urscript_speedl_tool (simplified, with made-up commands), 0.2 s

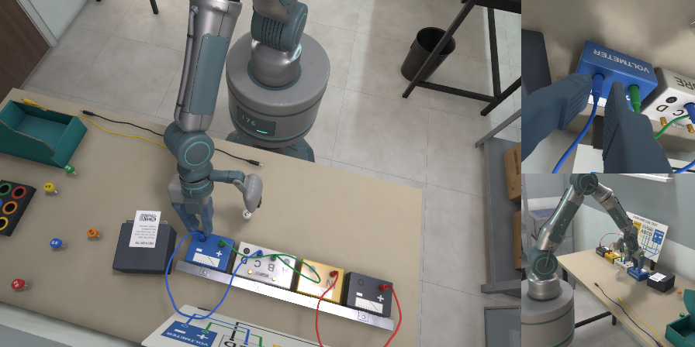R -104 739 196, 4 91 -41, 99 -10 -13, 18. Base. Camera 830, 4 91 42, 100 -4 0

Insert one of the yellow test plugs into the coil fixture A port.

speedl(in_tool([0.009, -0.005, -0.117, -0.22, 0.34, 0.58]), a=5)
rq_move(205)
set_base([0.000, 0.000, 0.00])
